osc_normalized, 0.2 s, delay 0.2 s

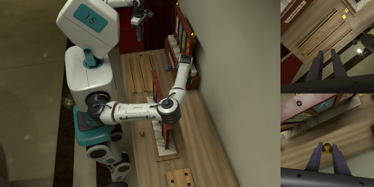R 488 -127 1016, -1 0 -100, 64 77 -1, 27. L 385 340 1112, 0 1 -100, -65 -76 0, 22. Base. Camera 105 -889 2029, 13 64 -76, 96 -26 -6

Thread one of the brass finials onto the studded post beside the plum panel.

[-0.001, 0.003, 0.213, 0.004, -0.002, 0.234, 1.00, 0.000, 0.000, 0.000, 0.000, 0.000, 0.000, 0.66, 0.000, 0.000, 0.000]
